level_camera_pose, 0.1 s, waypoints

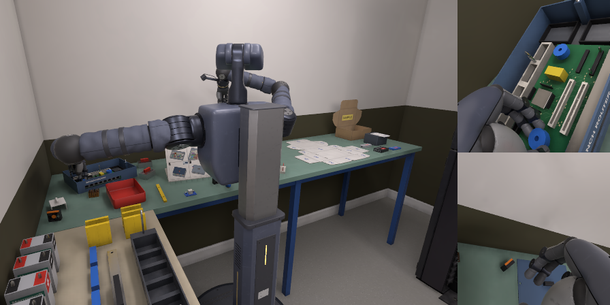R -45 219 1503, -1 100 0, 1 0 100, 29, tips 15 25 124, 24 69 125, 7 69 125, -10 40 66, -21 39 60. L -685 507 1136, 0 100 -1, 22 -1 -98, 18, tips 16 -31 124, 24 -63 125, 6 -63 125, -9 -40 61, -21 -40 56. Base. Camera 547, 0 31 95, 100 -1 0
R489555626499600500501500600029t500500500i500500500m500500500r500500500l500500500 L329627534500600499522499402018t500500500i500500500m500500500r500500500l500500500 B500500500

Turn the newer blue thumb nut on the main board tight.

R489555626500600501500499600029i500499500 L329627534500600500463500407002t500479493i498512496m500510496r500499496l500499497
